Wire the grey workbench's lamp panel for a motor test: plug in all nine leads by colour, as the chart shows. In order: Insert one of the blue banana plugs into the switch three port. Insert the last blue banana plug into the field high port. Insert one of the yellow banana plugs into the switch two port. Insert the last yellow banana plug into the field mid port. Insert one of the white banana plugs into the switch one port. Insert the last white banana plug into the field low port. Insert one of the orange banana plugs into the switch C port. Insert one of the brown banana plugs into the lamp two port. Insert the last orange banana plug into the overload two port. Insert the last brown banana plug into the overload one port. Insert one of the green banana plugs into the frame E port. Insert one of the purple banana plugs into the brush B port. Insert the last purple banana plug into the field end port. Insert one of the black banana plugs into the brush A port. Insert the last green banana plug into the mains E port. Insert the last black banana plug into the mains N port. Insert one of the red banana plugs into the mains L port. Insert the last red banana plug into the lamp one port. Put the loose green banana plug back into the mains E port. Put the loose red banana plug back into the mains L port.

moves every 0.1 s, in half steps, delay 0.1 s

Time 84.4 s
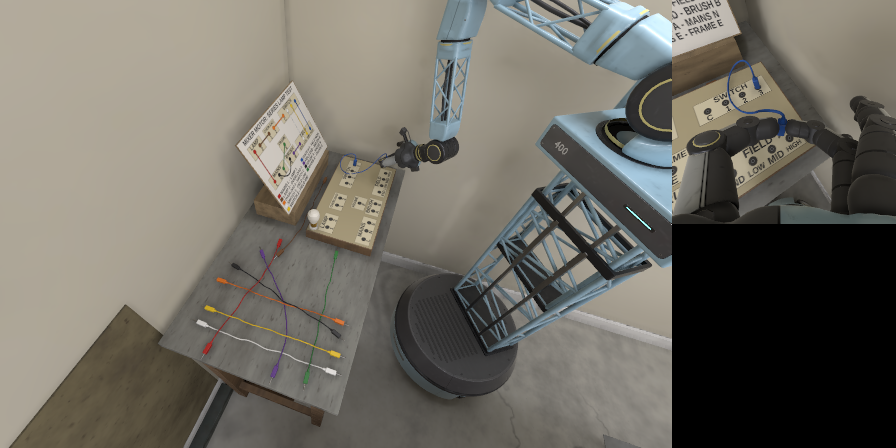C552 R567702492447559561577502564006t500482657i530595676m500511660r470595676e591549478

R519518503532492521500
R511526501522496514500
R506530501513498509500
R502526501t500507496m500489494
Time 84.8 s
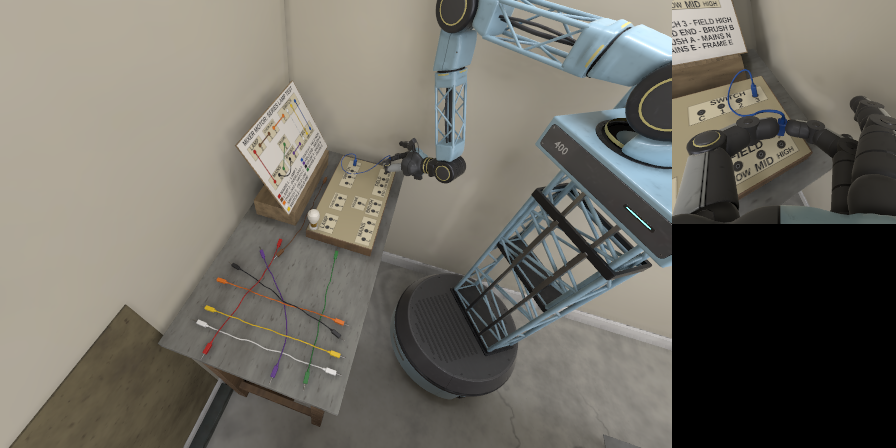C552 R570705493439543567574499568006t500482657i530595676m500511660r470595676e590567479

R503518499t500505498i500499501m500492497r500499501
R500508500t500504498m500494497
hold
hold
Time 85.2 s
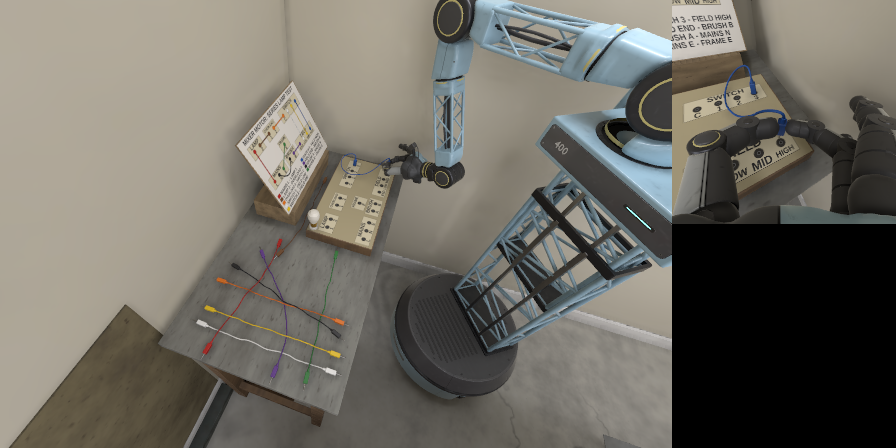C552 R570707493439542567574500568007t500482658i530594677m500512660r470594677e591570479

Ri500500499r500500499
hold
hold
R501508498501500498500
R501516498504500497500
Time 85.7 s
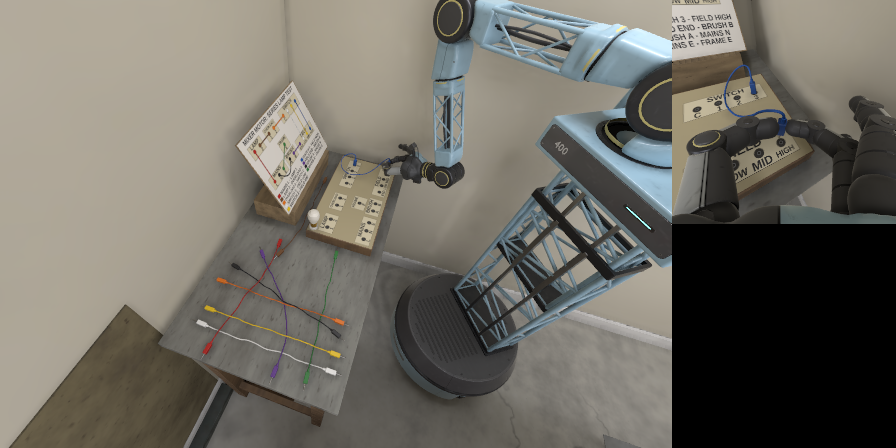C552 R570708493439542567574500568007t500482658i530594676m500512660r470594676e591570479

R501522498
R500520500503500499500
R501518503
R499514502
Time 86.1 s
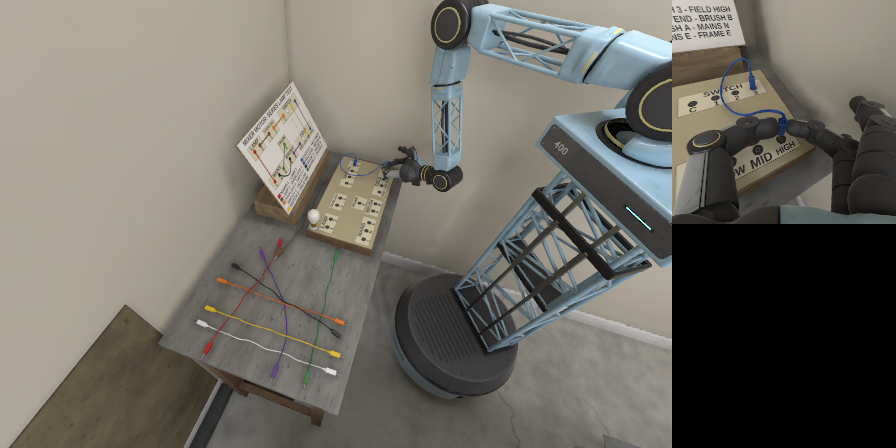C552 R570712492439541568574497568007t500482658i530594676m500512660r470594676e590575479

R499510502
R500510500i500501500m500493496
R500508500m500493497
hold
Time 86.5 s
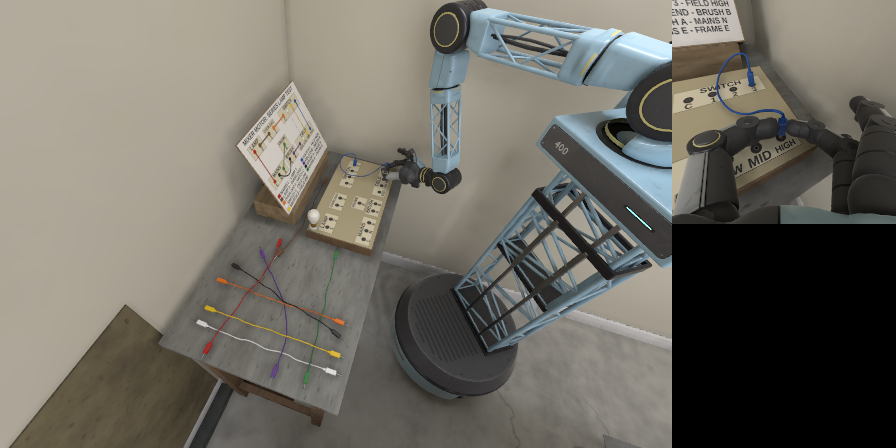C552 R570714493439541568574497568007t500482657i530595676m500512660r470594676e590577478

Rm500492496r500501500
Rt500505497m500491495
Rt500505498m500492496
Rm500491496
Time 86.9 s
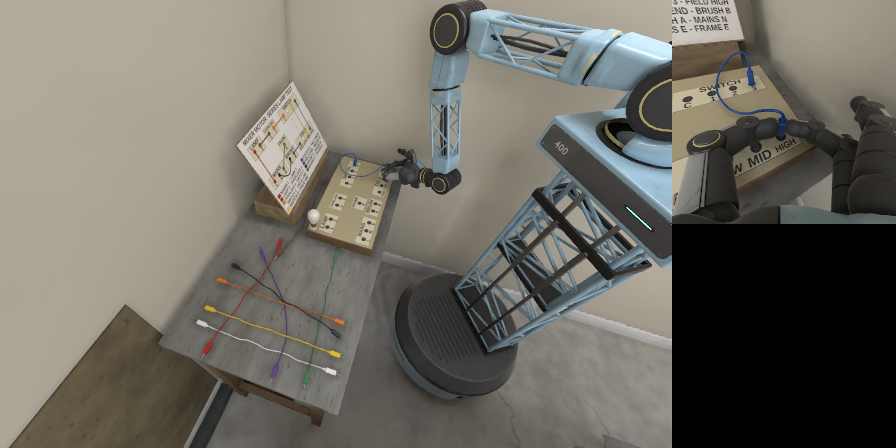C552 R570714493439541568574497568007t500482657i530595676m500512660r470595676e590577478

Rt500506497m500489495
Rt500507497m500488494
R500502500t500508496m500486493
R500508500
R500514500
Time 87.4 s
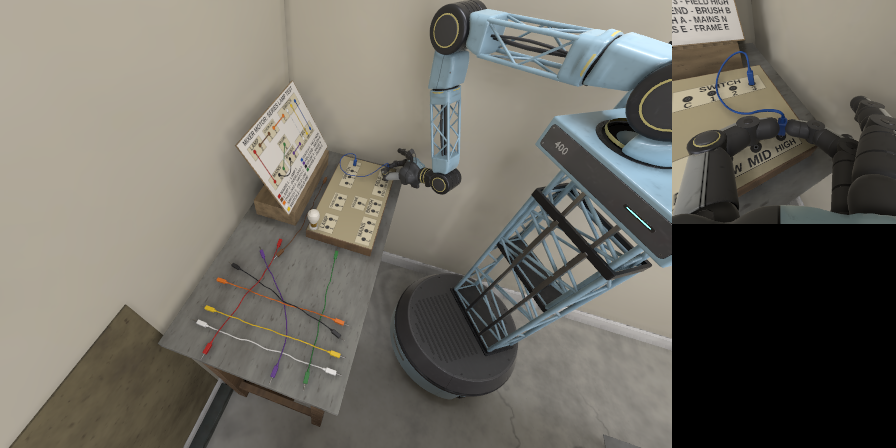C552 R570714493439541568574497568006t500482657i530595676m500511660r470595676e590577478

R500514500
hold
hold
hold
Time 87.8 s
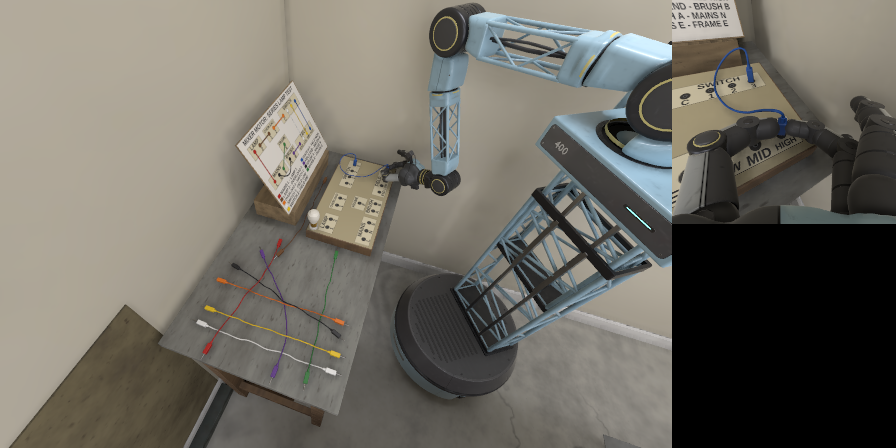C552 R570716493439541568574497568006t500482657i530595676m500511660r470595676e591579478

hold
R500500500t500504498m500493496
R500496500t500500501m500499500
R497486501499500497500t500499500m500501500
R496478504496500496500
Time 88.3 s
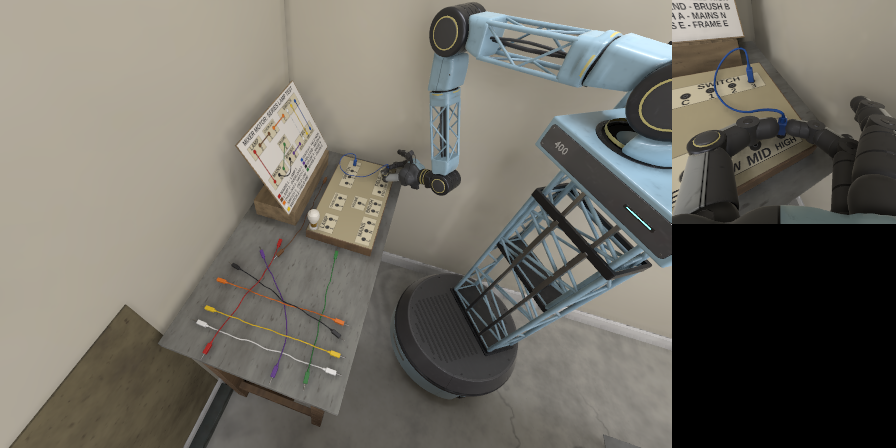C552 R570715493439542568574497568008t500481658i530595676m500513661r470595676e590577478

R492478507495500493500t500499499m500501499
R492484507495500493500t500498499
R494492504t500497500i500510495m500505500r500510495
Rt500498500i500517491r500519489
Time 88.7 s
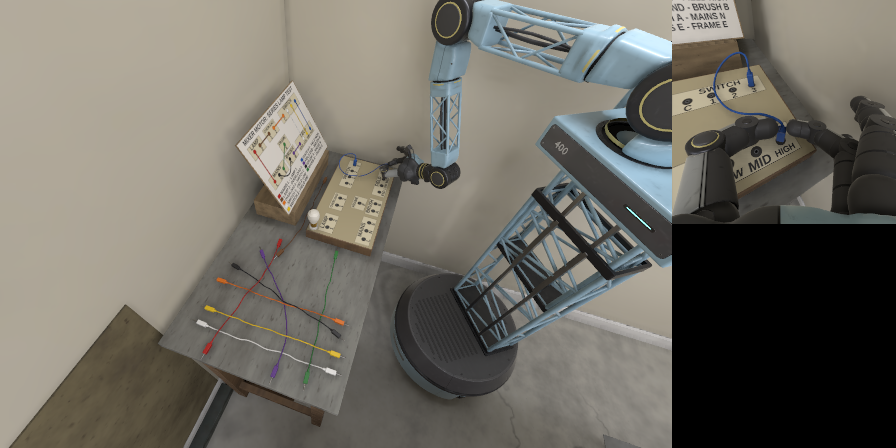C552 R568712494441546566573496568011t500480657i530597675m500514660r470597675e589570478

Rt500500501i500517490r500520488
Ri500516489r500518488
Ri500513490r500513491
Rt500500501i500510493
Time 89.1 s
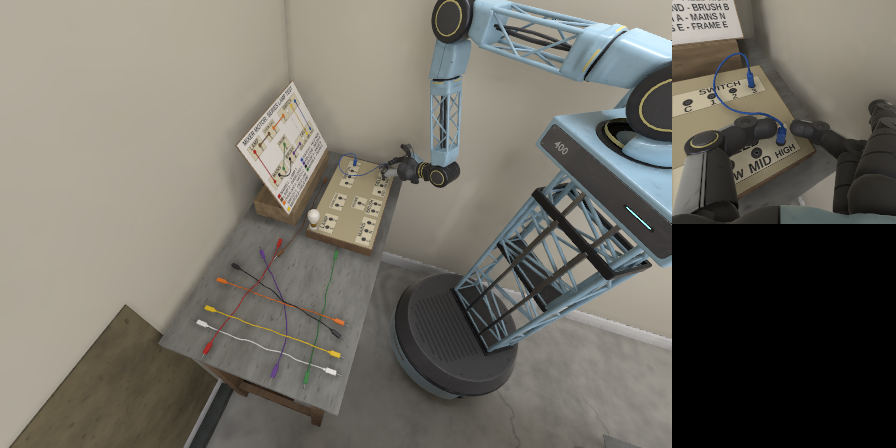C552 R568712494441546566573496568014t500480658i530617663m500518660r470620661e589570478

Ri500506495r500504496
Ri500503497r500502498
Rt500502500i500503497m500498500
Rt500505500i500504496m500495500
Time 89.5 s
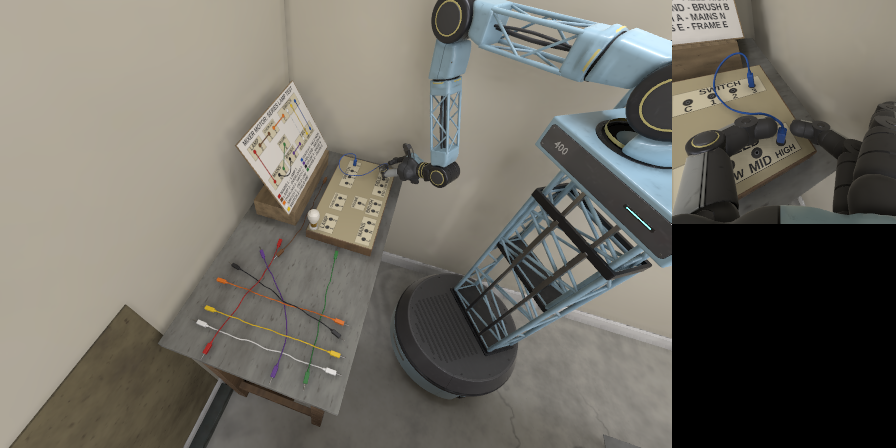C552 R568712494441546566573496568014t500480658i530620661m500517660r470624657e589570478

Rt500505500m500495500
Rt500505500i500504496m500495500
Rt500504500m500495500
Rt500504500m500495500
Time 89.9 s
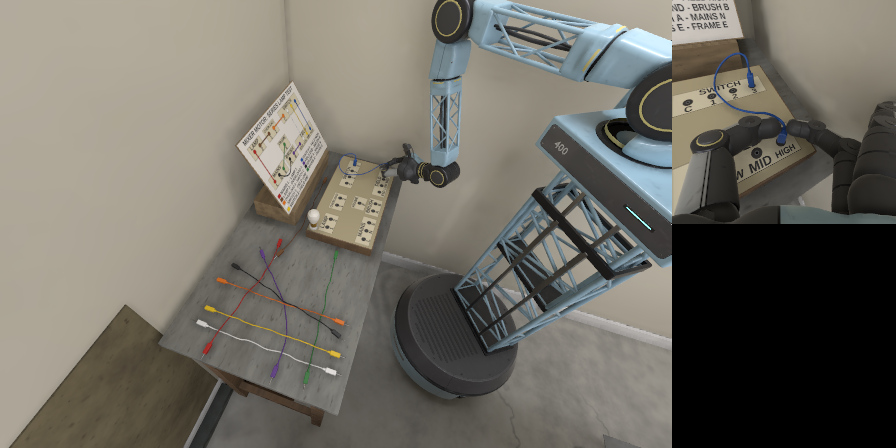C552 R568712494441546566573496568004t500485658i530620661m500512660r470625657e589570478

Rt500504500m500499500
R498500499t500503498i500504496m500495497r500499501
Rt500508494i500501499m500486491r500494505
Rt500513491i500497502m500478486r500493506
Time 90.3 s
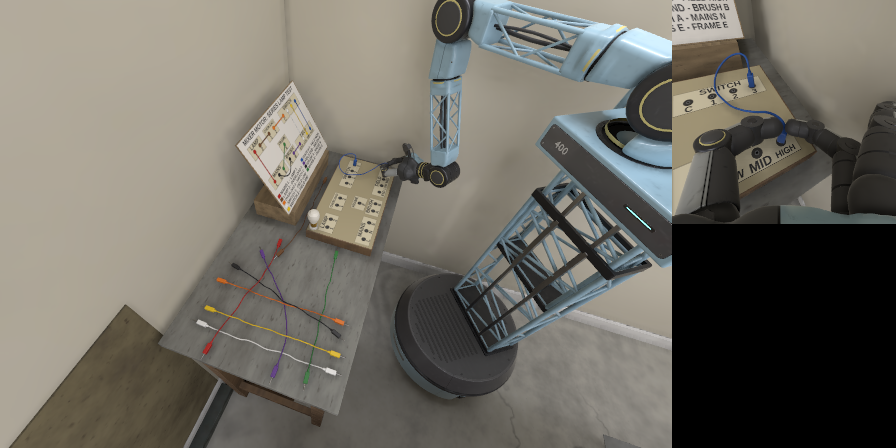C552 R568712494441546566573496568000t500487658i530619662m500510660r470623658e589570478

Rt500514490i500495504m500477485r500492506
Rt500513491i500494504r500492506
Rt500512493i500496503m500482489r500492506
R500508500t500509495m500486492r500492505
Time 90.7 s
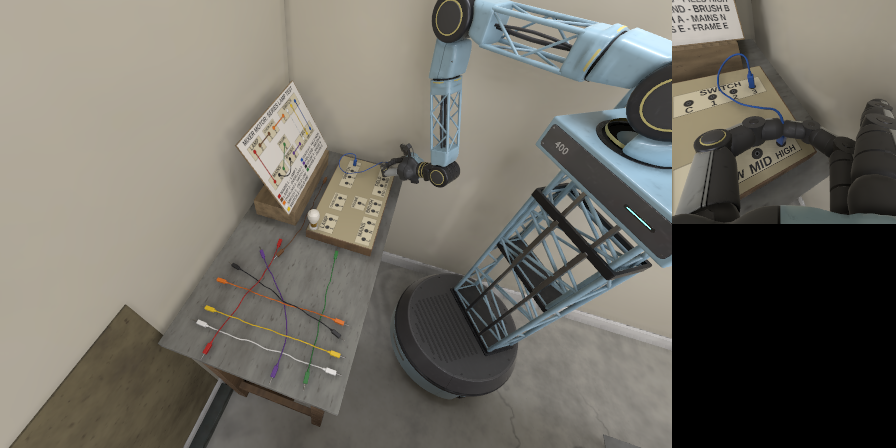C552 R568711494441546566573496568000t500489656i530608670m500506657r470614666e589569478

R500512500t500507497i500502498m500490495r500492505
R500516500t500505498i500504497m500493497r500493505
R500518500t500502499i500506496m500496499r500498502
R500520500i500509493m500498500r500503498
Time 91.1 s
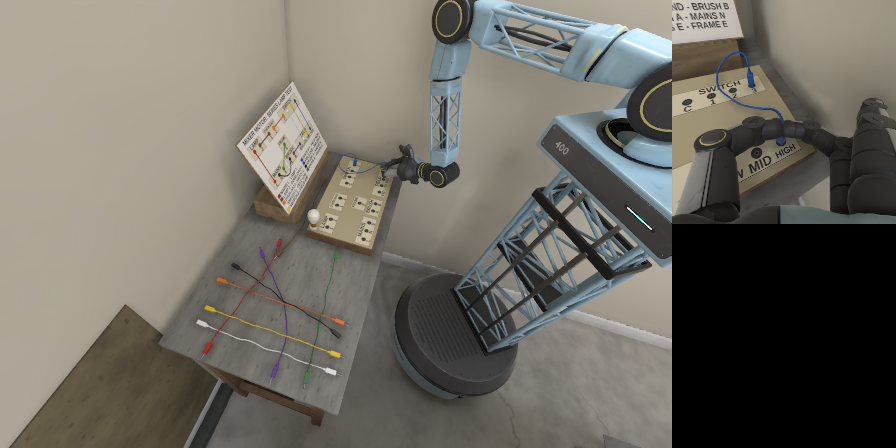C552 R568713494441546566573496568000t500488657i530608670m500507658r470606671e589571478

R500518500i500509493r500506495
R500520500t500503499i500508494r500507495
R500522500m500494498r500506496
R500522500
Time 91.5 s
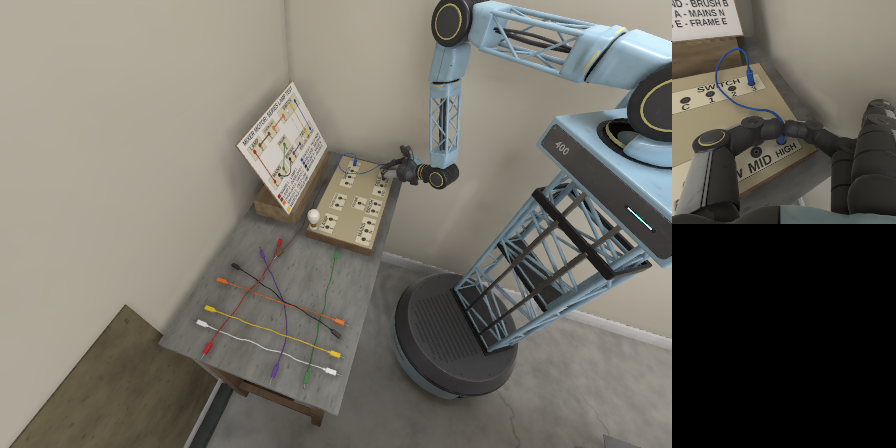C552 R568713494441546566573496568000t500488656i530616665m500509658r470613666e589572478

Rt500504499m500492498r500501500
Ri500500499m500491498r500499501
hold
Rt500505498i500499501m500490497r500498501
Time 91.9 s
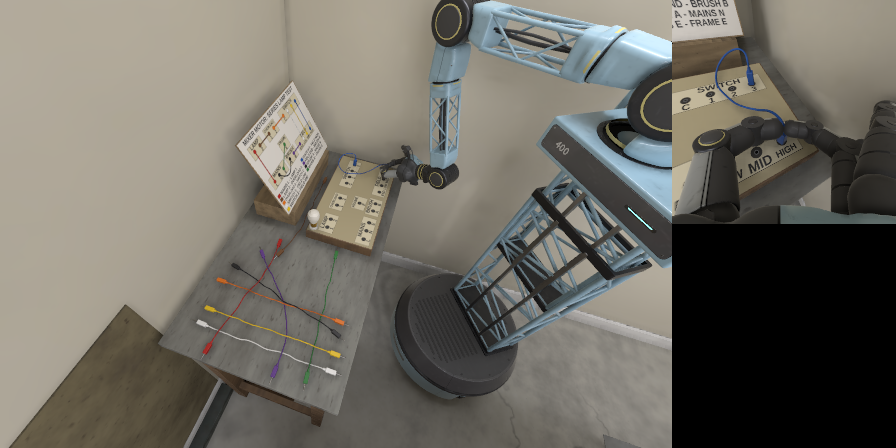C552 R568713494441546566573496568000t500488656i530617663m500509658r470613666e590572478

Rt500506498i500493505m500489496r500498501
Rr500497502
Rt500507498i500496503m500488496r500497502
Ri500499501r500497502
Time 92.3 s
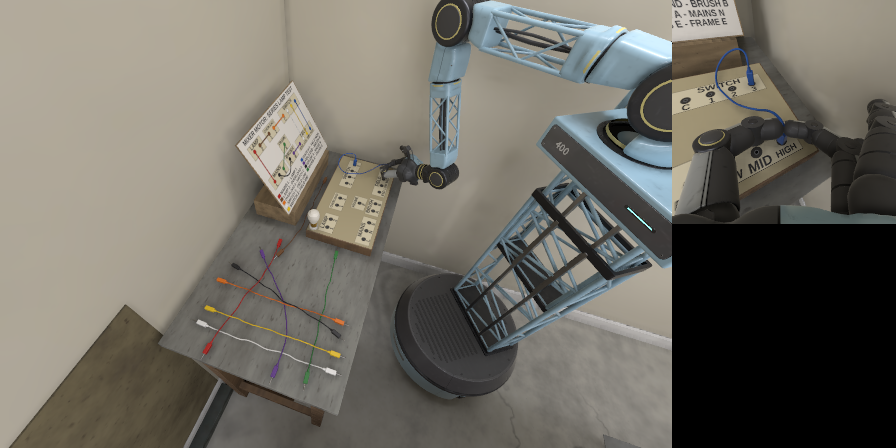C552 R568714494441546566573496568000t500488656i530612667m500509658r470610668e590572478

Rt500502499i500503498m500494498r500502498
R500518500t500494501i500508493m500504501r500510493
R500514500t500489501i500511491m500512502r500514489
R501510498t500488502i500511491m500513503r500512491
R504502493500500500500t500487504m500511502r500507494
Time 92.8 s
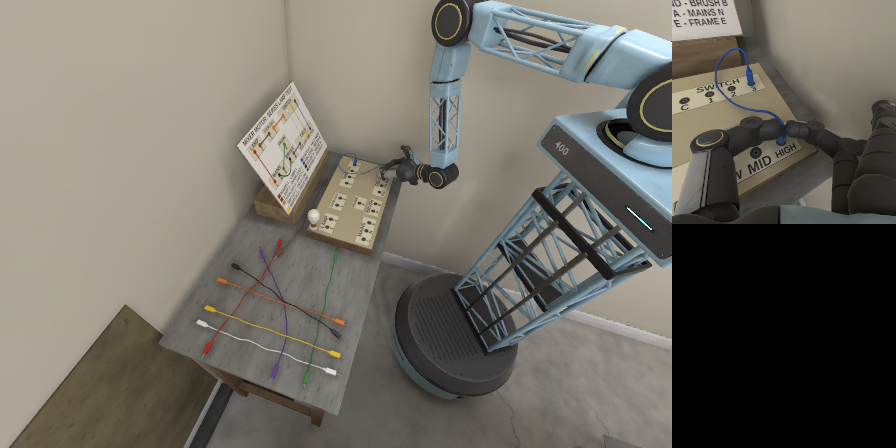C552 R568714494441546566573496568007t500485654i530618662m500515659r470620661e590572478

R507494490t500487505i500507494m500504500
R512482486t500495502i500503498m500501500
R521476477t500500501e498490499
R528468467t500502500i500499501e496486498
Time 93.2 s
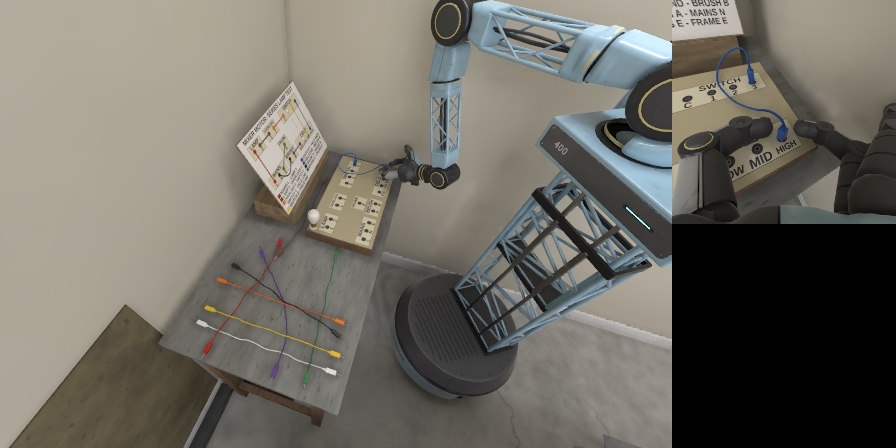C552 R570712492441547566573496568025t500473658i530626656m500522660r470624657e589570478

R532462458t500502500e496484498
R529458447496498500500
R521460437489498499500t500501500i500501499
R504468426479498498500
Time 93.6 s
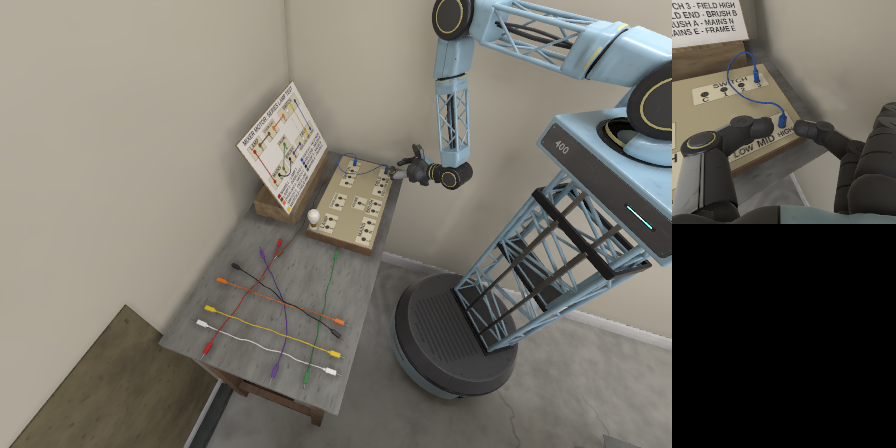C552 R576704483441548565573497568023t500475658i530623658m500522660r470625657e589565478

R487480415470498496500i500502498
R471490407462498494500
R461496400456496494500
R455498399454494493500
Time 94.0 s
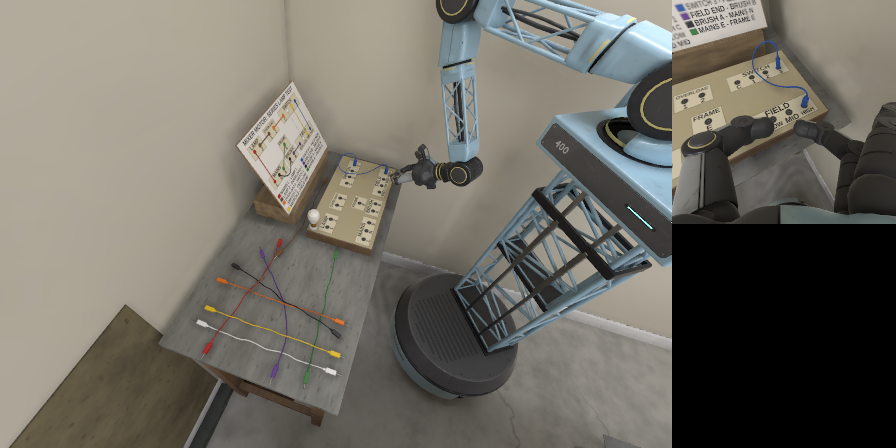C552 R574700465442563552573510568023t500476658i530623659m500522660r470625657e588553477

R455500399456494494500
R455500399457494492500e492442485
R456500397458492490500
R455498399460492491500
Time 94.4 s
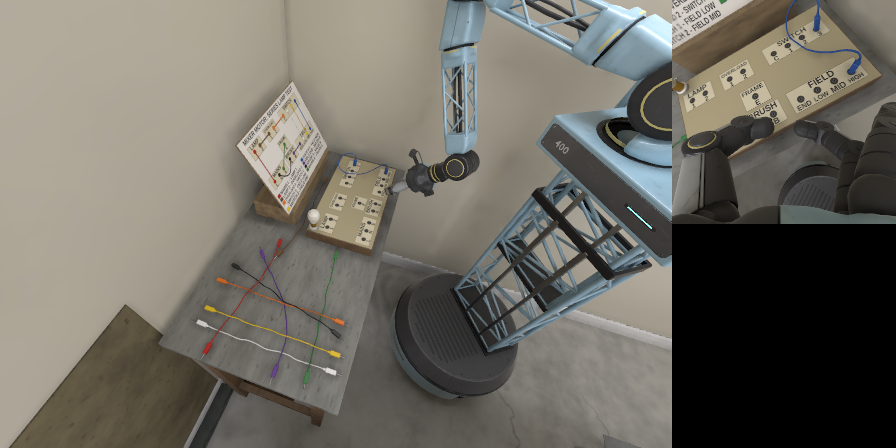C552 R566701444445578530571525565023t500476658i530623659m500522660r470625657e586543474

R458498401462490490500
R461498409468484488500
R464498417477474488500
R468498430489460490500
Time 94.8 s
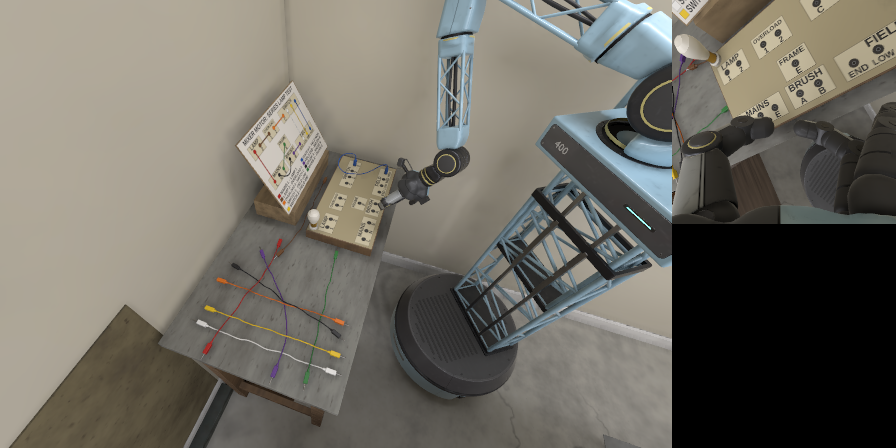C552 R558701424450587507568534564023t500476658i530623659m500522660r470625657e584537470

R473500439499450493500
R473500442501452494500
R471500434497460492500
R465500419486476488500
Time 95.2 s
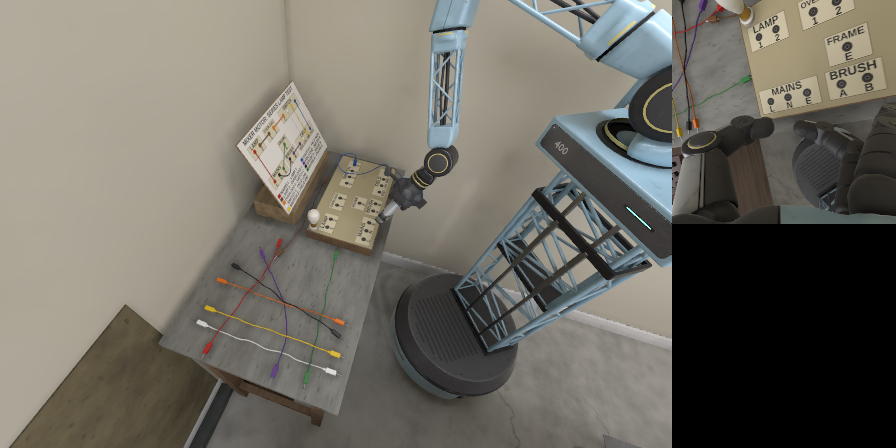C552 R553701410455589491547532582023t500476658i530623659m500522660r470625657e576533461

R457498407477488484500
R456498397469498478500e479500476
R452498391465502476500
R450500385466506474500
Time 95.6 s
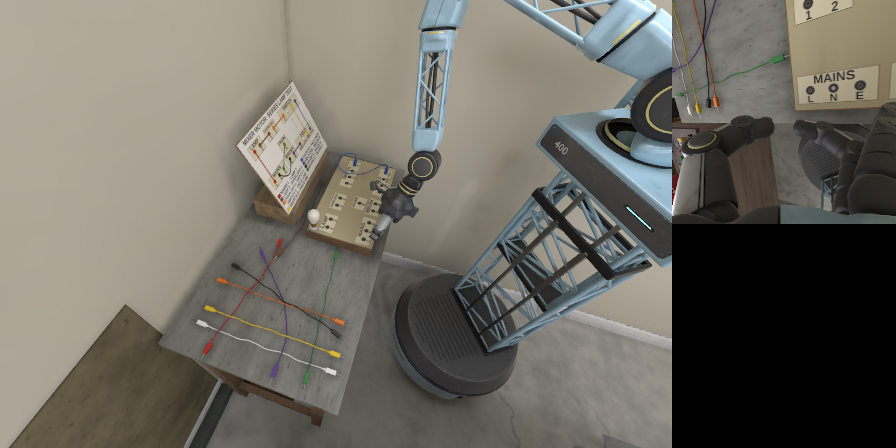C552 R546701390468591474546539580023t500476658i530623659m500522660r470625657e571533455

R450502385467506472500
R450508385468506470500
R450516387470506467500
R451524388472506466500
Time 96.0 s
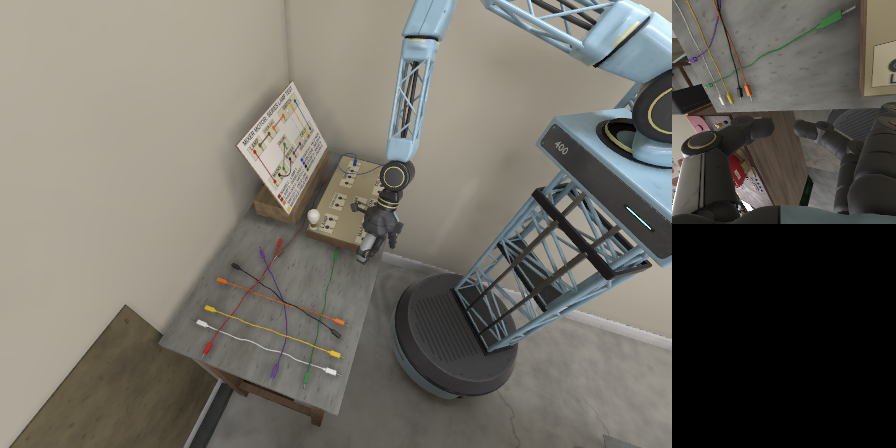C552 R537702366485588455558544569023t500476658i530623659m500522660r470625657e564540448

R451528388478506464500
R453532389485504463500e438556410
R453532393491504464500e436550391
R460530406498504468500e441532378
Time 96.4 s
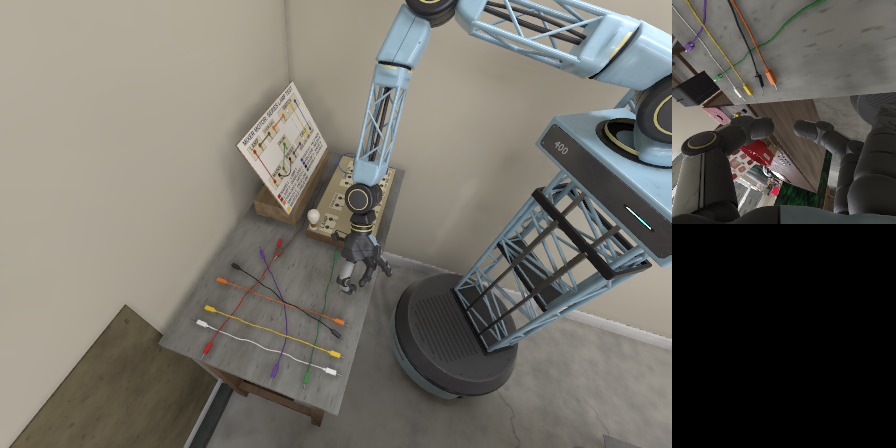C552 R529708343506583445571535561023t500476658i530623659m500522660r470625657e551551429

R464524417505502473500e445518365
R468524421510502476500e455512363
R469522428514502480500
R473522435520502483500
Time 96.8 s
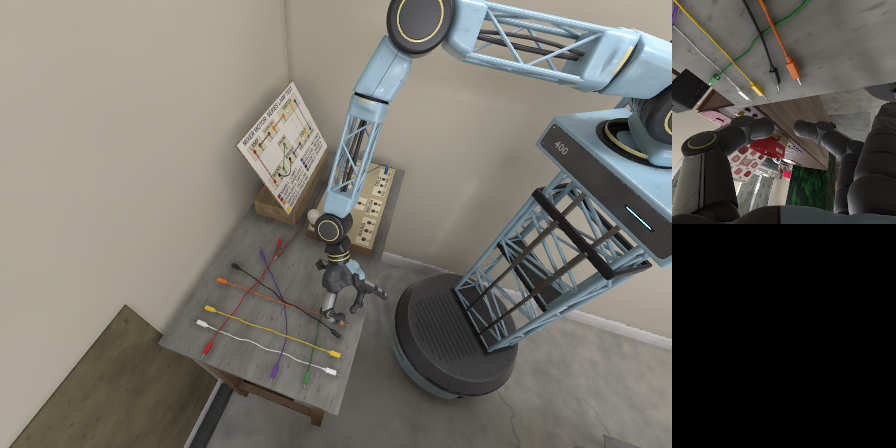C552 R523714326521583448578518560023t500476658i530623659m500522660r470625657e542555402

R472520436523502485500
R473524437526502488500
R475528443527502491500
R483524458521500495500
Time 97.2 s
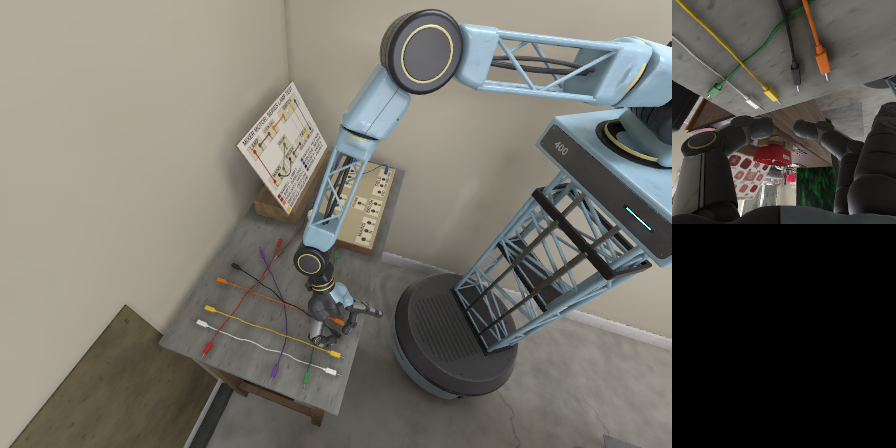C552 R518718313529587461580500560023t500476658i530623659m500522660r470625657e540556372

R489518477514500498500
R496512494
hold
hold
